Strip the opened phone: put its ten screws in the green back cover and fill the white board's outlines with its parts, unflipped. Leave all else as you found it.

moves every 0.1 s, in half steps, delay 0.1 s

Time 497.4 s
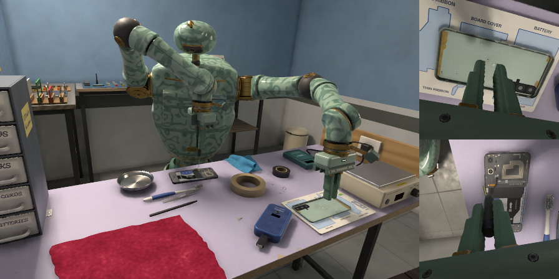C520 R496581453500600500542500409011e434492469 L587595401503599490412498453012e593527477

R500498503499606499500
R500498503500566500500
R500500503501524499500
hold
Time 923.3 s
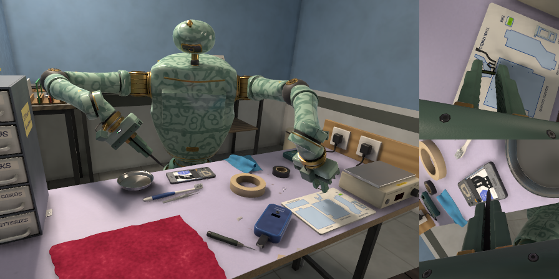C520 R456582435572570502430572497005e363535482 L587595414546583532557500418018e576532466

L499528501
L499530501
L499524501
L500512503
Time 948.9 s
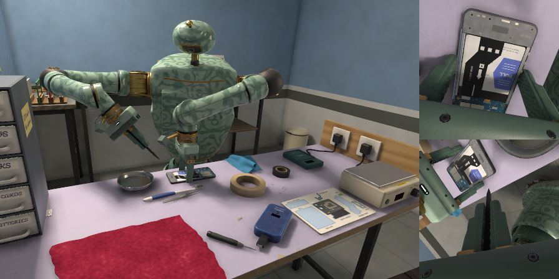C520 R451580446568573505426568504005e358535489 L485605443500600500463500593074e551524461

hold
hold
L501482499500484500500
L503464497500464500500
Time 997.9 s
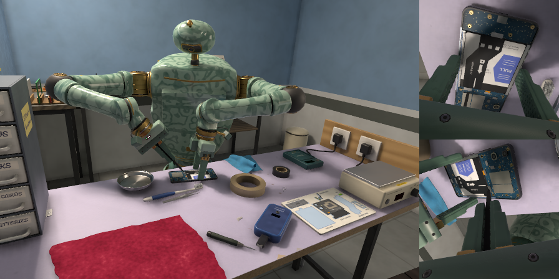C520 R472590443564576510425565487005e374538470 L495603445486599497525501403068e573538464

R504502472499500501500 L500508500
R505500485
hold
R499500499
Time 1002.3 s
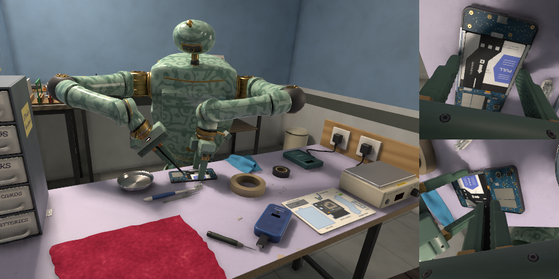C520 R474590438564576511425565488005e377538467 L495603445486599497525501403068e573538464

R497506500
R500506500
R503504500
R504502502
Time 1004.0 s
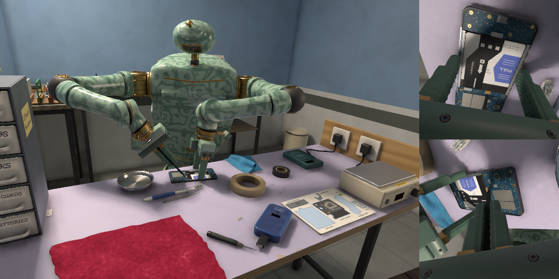C520 R474591438563577510424564488005e378539467 L495603445486599497525501403068e573538464

hold
hold
hold
R506494503
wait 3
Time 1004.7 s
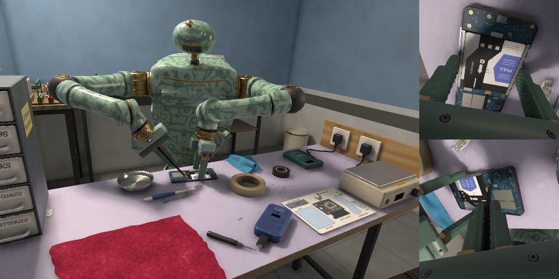C520 R474591438562578510423563488005e378538466 L495603445486599497525501403068e573538464

hold
R504492502
hold
hold
hold
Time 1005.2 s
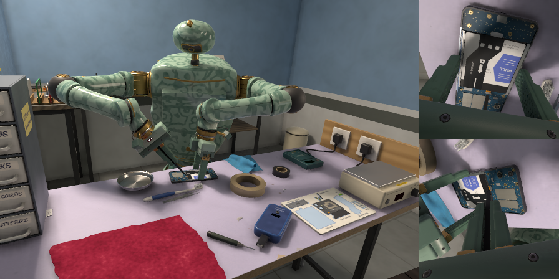C520 R475590438563577511424564488005e378538466 L495603445486599497525501403068e573538464

R492502500500500492500 L499508501
R485504498502500482500
R483506496502500479500
R487508495504500483500
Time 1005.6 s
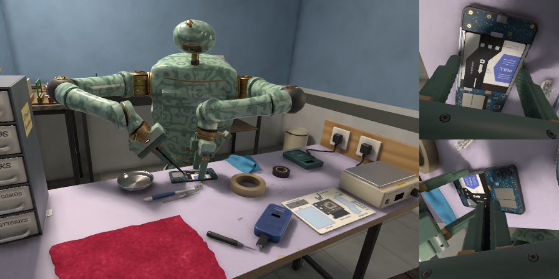C520 R473590438568572511429569488005e375542469 L495603445486599497525501403068e573538464

R494504497502500490500
L499506501
hold
hold
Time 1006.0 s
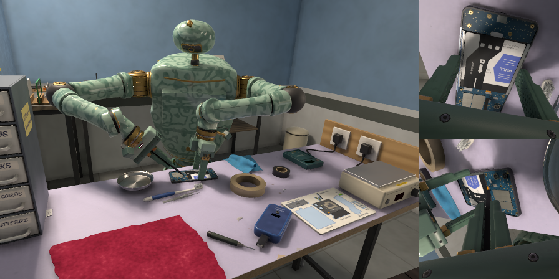C520 R472592437574566512435575489005e373545471 L495603445486599497525501403068e573538464

R499500501
R499502501
R500506500
R501506501
R501506501
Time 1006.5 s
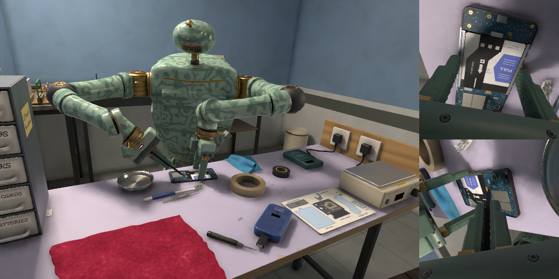C520 R472593437574566512435575489005e373546471 L495603445486599497525501403068e573538464

R499504501
R500500500
R500498500 L500508500
hold
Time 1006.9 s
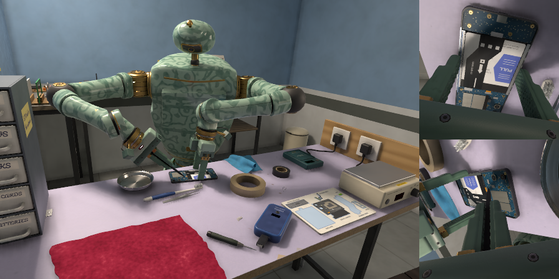C520 R472593437574566512435575489005e373546471 L495603446486599497525501403068e573538464

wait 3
R501500501
R503502500
R504502502
R504502502
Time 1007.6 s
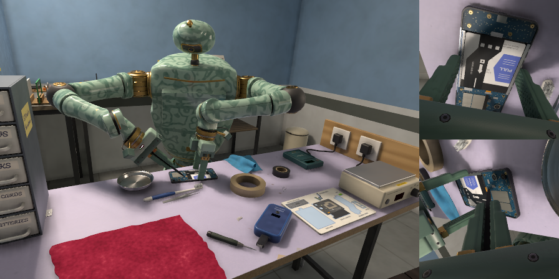C520 R472593437574566512435575489005e373546471 L495603445486599497525501403068e573538464

R504502502
R504502502
R506502500
R507500502
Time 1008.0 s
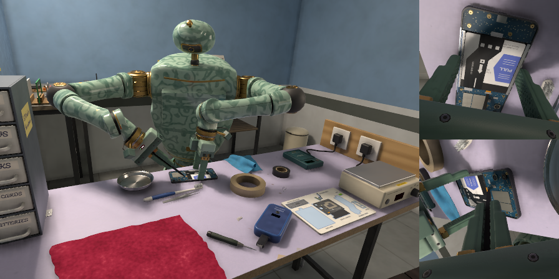C520 R472593437574566512435575489005e373546471 L495603445486599497525501403068e573538464

R507500502501500499500
hold
R506498503
hold
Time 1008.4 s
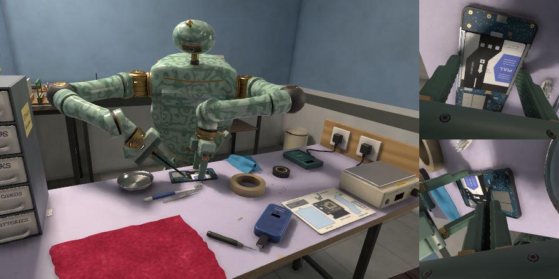C520 R473593437574566512435575490005e373546470 L495603445486599497525501403068e573538464

L497506500
hold
hold
hold
hold
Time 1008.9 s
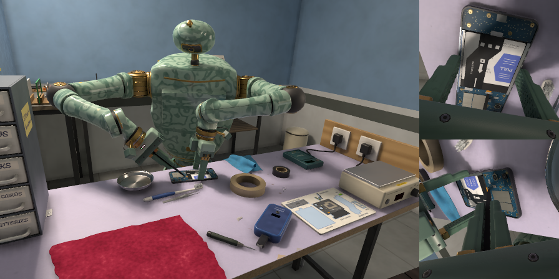C520 R473593437574567512434575489005e373546470 L495603445486599497525501403068e572538464

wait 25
R504498502
hold
hold
hold
hold
hold
hold
R504496502
hold
hold
hold
hold
hold
hold
hold
hold
hold
hold
hold
hold
R506496503
R506498503
R507498505
hold
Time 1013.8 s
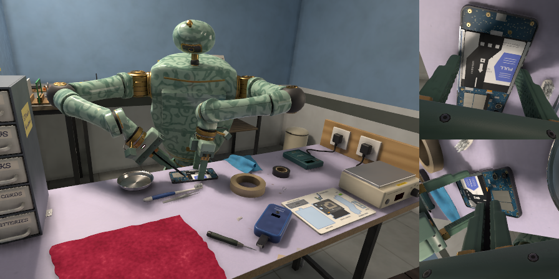C520 R473593437573567512434574489005e374546470 L495603445486599497525501403068e572538464

R507492505
R507488505
R506486503
hold
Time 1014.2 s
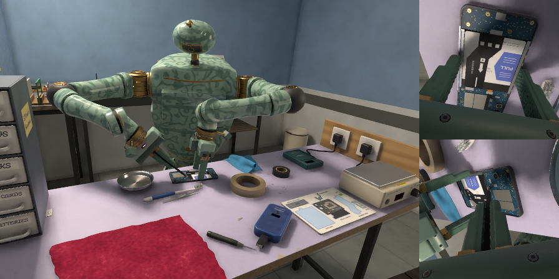C520 R474592437574567512434575489005e374545470 L495603445486599497525501403068e572538464

hold
hold
R500496497498494504500 L500508500
R497492494497490508500
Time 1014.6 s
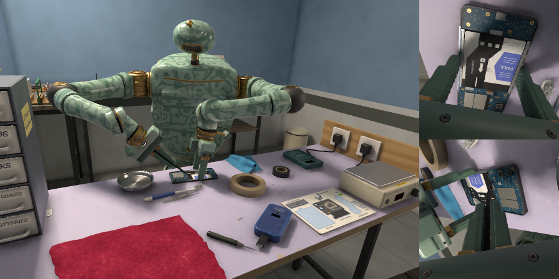C520 R474591437574566513435575489005e374546470 L495603445486599497525501403068e572538464

R497492494497494514500
R499494496496498517500
R503500500496500517500
R504504502498500513500
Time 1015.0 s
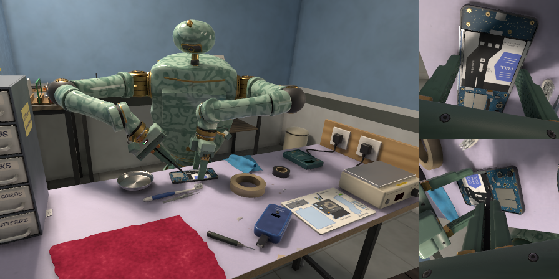C520 R474589436567572514429569485005e377542467 L495603445486599497525501403068e572538464

R506504503498500507500
R506506503
R504506502
R504504502 L500506500
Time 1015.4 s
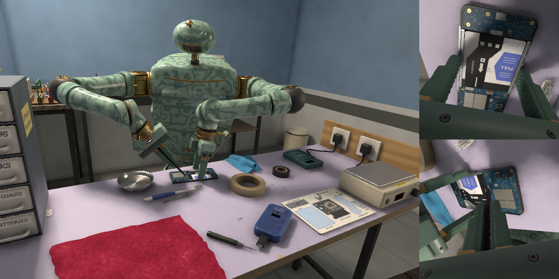C520 R475591437563577514425564484005e379540466 L495603445486599497525501403068e572538464

R506502500
R507500502
R507500502 L500508500
R506500503
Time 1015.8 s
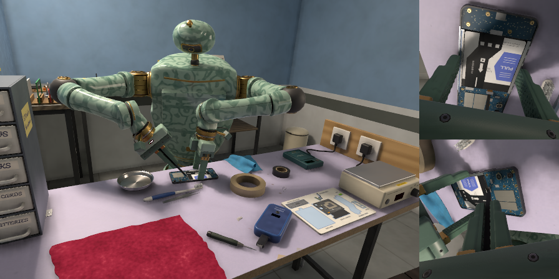C520 R476591437563577514425564484005e380540465 L495603445486599497525501403068e573538464

R504500502
hold
R504496502
R504494502
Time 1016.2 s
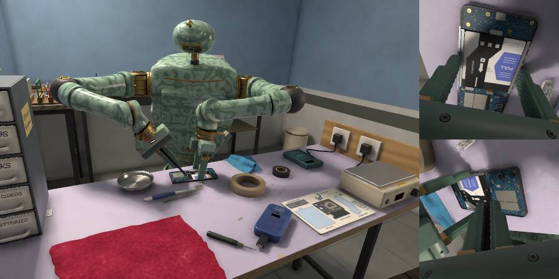C520 R477591437562577513425564484005e380540465 L495603445486599497525501403068e573538464

R504490502
R501488501
R501488501
R501490501
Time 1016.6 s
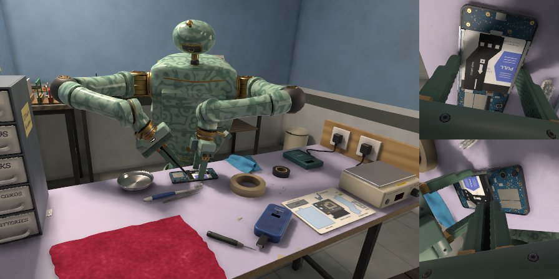C520 R477590437562577513425564484005e380539465 L495603445486599497525501403068e573538464

hold
R501498501
hold
hold
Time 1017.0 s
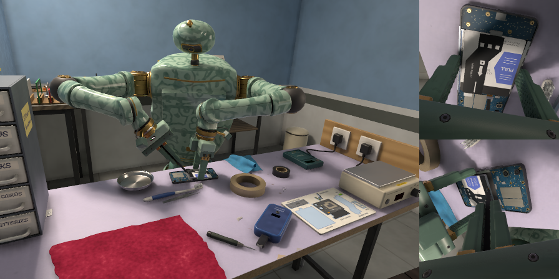C520 R477588437563577513425564484005e380539465 L495603445486599497525501403068e573538464

L500506500497500500496
hold
hold
hold
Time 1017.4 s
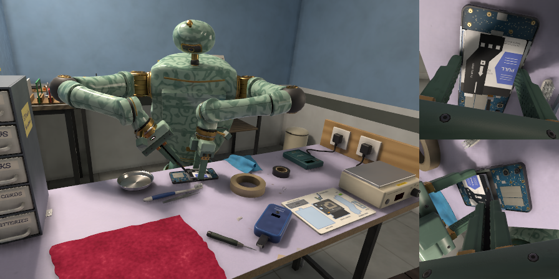C520 R477588437563577513425564484005e380539465 L495603445486599497525500403065e573538464

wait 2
L500506500500500500497
L500506500500500500496
hold
L499506501497500500500
hold
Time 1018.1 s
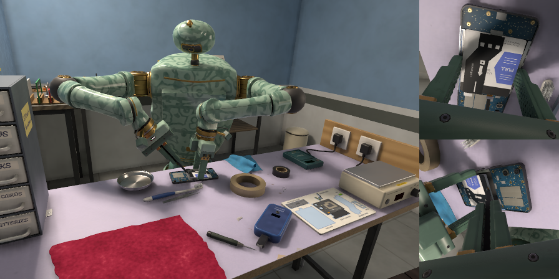C520 R477588437563577513425564484005e380539465 L495603445486599497525501403063e573538464

hold
R480496496500500497500
R459494491502502496500 L499504501499500499500
R451490491502504493500 L499496501500500492500
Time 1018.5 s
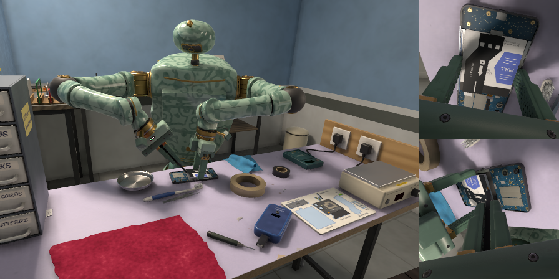C520 R475588437563577513425564484005e379539466 L495603445485599497525500403063e573538464

R451484491502506493500 L499484501503500486500
R451480493502506493500 L501474501505500482500
R452480495502506493500 L506470503505500482500
R455482495502506493500e469496531 L510468505503500489500
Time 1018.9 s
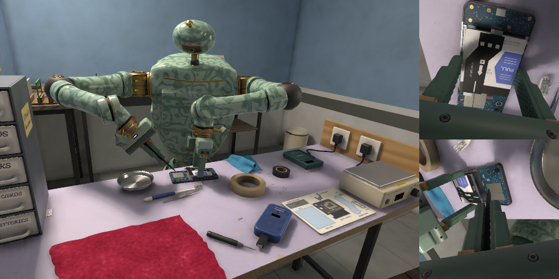C520 R464585435567573512428568488005e371540473 L495600445495600499526500403063e567534463

R462486494500506494500e475494526 L513468505
R479490498 L510478505
R493496501501500499500
hold
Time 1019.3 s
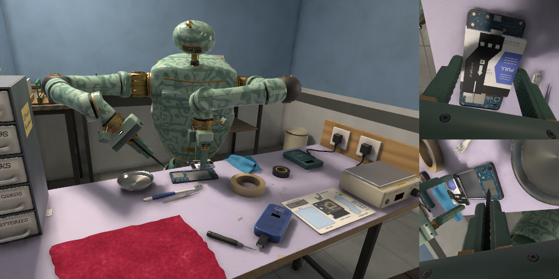C520 R457582434571570509431571491005e365539478 L497595446500600500525500403063e567529463

hold
hold
hold
L512494495500508500500
L525490486500516500500
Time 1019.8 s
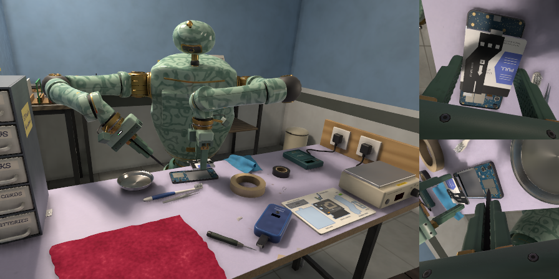C520 R456582434571570510431572491005e365539478 L497594446500600500526500403063e567529463

L542490472500522500500
L556492463500528500500
L566496459500532500500
L570498455499534499500
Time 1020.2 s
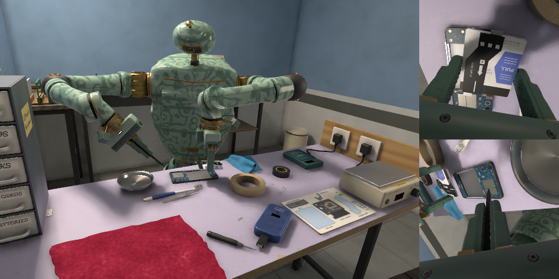C520 R456582434571570510431572491005e365539478 L505593440500600501509501400063e573527466

L572498454499534499500
L572498454499534499500
L572498454499534499500
L572498454499534499500
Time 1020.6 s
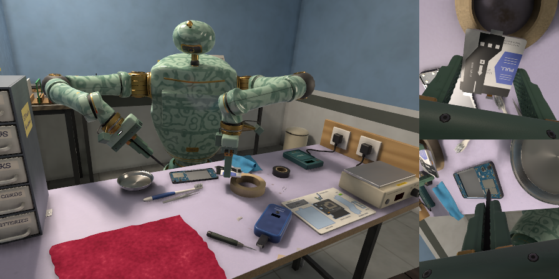C520 R456582434571570510431572491005e365539478 L520593430500600501484501401063e581526469

L572498454499534499500
L570498455499534499500
L571498457499534499500
L571498457500534497500
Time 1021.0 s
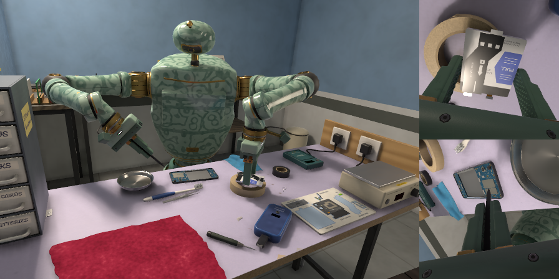C520 R456582434571570510431572491005e365539478 L536593419500600501459501409063e585526472

L572496454499534499500
L572498454499534499500
L570498455499534499500
L572498454499534499500
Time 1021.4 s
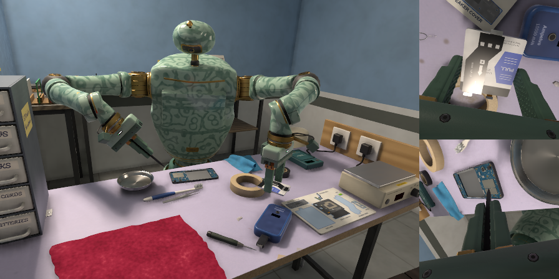C520 R456582434571570510431572491005e365539478 L551593409500600501437501422063e585527472

L569498454499534499500
L567500455499534499500
L558502463500530497500
L547506471500526497500
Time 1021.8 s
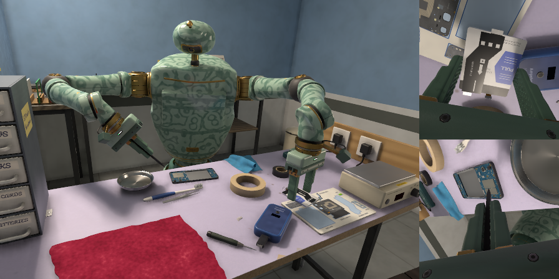C520 R456582434571570510431572491005e365539478 L567593398500600501419500441063e581529469

L532506479499520499500
L519506488499514499500
hold
L500500500
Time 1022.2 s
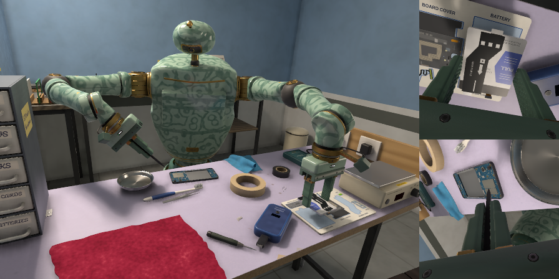C520 R456582434571570510431572491005e365539478 L574594393501600501411501454063e574533465

hold
hold
L499518499
L499536499
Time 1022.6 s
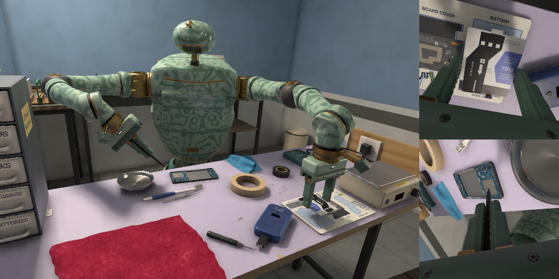C520 R456582434571570510431572491005e365539478 L574595393501600500411501455063e574534465

L497540497
L499532499500502500500
L500516500
hold
